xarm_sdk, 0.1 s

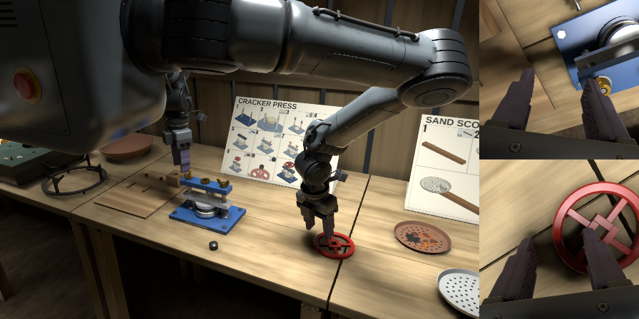R 404 -345 37, 23 -10 -97, -40 -92 0, 50. L 412 92 144, -1 0 -100, -57 -82 1, 50. Base. Camera -368 -486 595, 82 40 -42, 43 -90 -2
right.set_servo_cartesian([403.9, -345.1, 37.1, -180.0, -14.3, -23.4])
right.set_gripper_position(451)
left.set_servo_cartesian([412.1, 91.5, 143.5, 179.7, 0.2, -34.4])
left.set_gripper_position(457)
base.move(0.0, 0.0, 0.0)

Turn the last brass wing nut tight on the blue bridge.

right.set_servo_cartesian([404.8, -345.8, 37.7, -180.0, -14.4, -23.4])
left.set_servo_cartesian([427.0, 69.5, 144.5, 179.9, -0.2, -29.9])
base.move(0.2, 0.1, 0.0)
